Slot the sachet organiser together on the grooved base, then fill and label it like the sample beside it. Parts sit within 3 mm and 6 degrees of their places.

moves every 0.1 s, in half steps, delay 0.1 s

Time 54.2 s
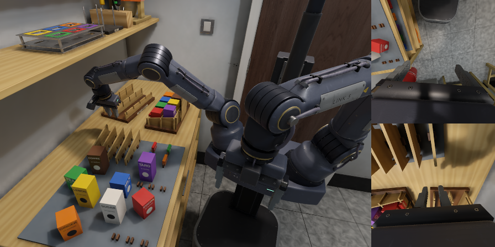C535 R415640456509591540403500523026e477558407 L536602325500600500590500456110e608533354

R474488422535494492500
R478490427533494493500
R480492435529494494500
R485500454522496496500
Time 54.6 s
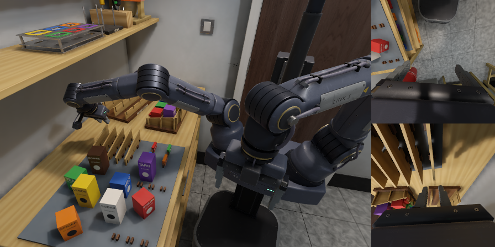C535 R410638443511581558402500519026e477568392 L536602325500600500590500456110e608533355

R493514473514498496500
R499516488
R501508496502500499500
hold
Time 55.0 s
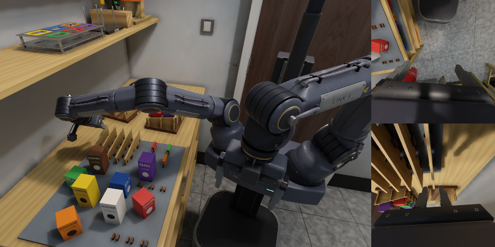C535 R409641439512576563402500519026e476573389 L536602325500600500590500456110e608533355

hold
R502500501
R502514501
R502532501
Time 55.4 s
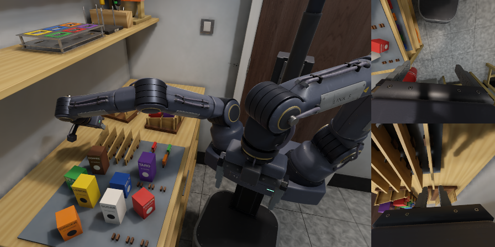C535 R409642438512577563402500519026e476574388 L536602325500600500590500456110e608533354

R502544499
R502548499
R502540501
R504528501
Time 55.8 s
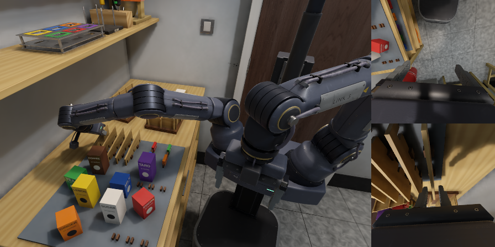C535 R409651438512576563402500519026e474579387 L536602325500600500590500456110e608533355

R502514501
hold
R502498501
R502496499500498500474
R502498499
